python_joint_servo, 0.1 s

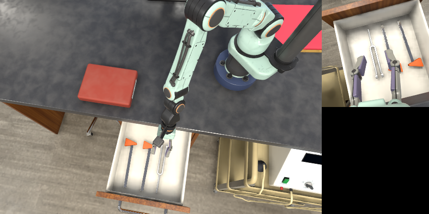R joints 7 50 14 115 -8 -12 134, 432 94 184, 46 31 -83, 68 -72 11, 35. Camera 516 212 962, -21 -30 -93, -81 58 0
arm.servo_j([0.128, 0.867, 0.237, 2.011, -0.148, -0.212, 2.338])
arm.gripper.move(0.035)

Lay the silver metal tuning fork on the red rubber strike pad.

arm.servo_j([0.063, 1.064, 0.249, 1.790, -0.110, -0.156, 2.375])
